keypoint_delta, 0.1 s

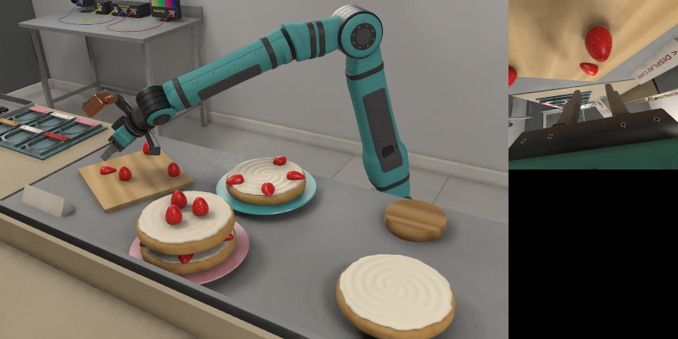R -432 616 1280, -70 67 23, -31 0 -95, 44. Camera 699, -2 48 88, 100 5 0

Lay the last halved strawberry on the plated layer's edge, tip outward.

R487507501501499501499499502
